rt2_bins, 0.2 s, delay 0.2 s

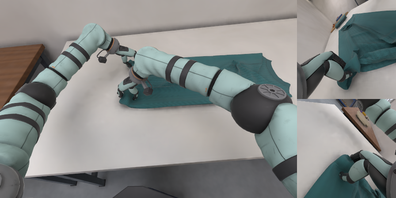R 474 227 813, 1 -6 -100, -19 98 -7, 20, tips 13 26 102, 18 57 104, 4 61 104. L 641 280 823, 5 -8 -100, -51 86 -9, 2, tips 12 -33 103, 14 -48 105, 4 -47 104. Base. Head 18 42. Camera 190 28 1269, 53 23 -81, 30 -95 -7

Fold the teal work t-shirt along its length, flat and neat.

0 128 127 127 128 128 128 255 127 126 131 128 129 129 128 127 128 128 128 128 128 128 128 255 128 128 128 128 128 128 128 128 128 128 128 128 128 128
